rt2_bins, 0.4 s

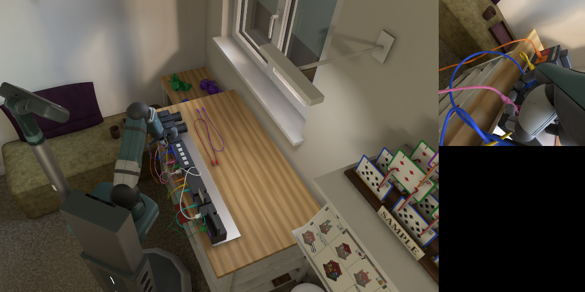R 611 142 826, 11 -33 -94, 73 67 -15, 0, tips 17 35 106, 21 54 108, 7 46 63. Base. Camera -525 -606 2351, 62 23 -75, 38 -92 4

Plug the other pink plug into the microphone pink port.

0 130 127 128 128 128 126 255 128 128 128 128 128 128 128 128 128 128 128 128
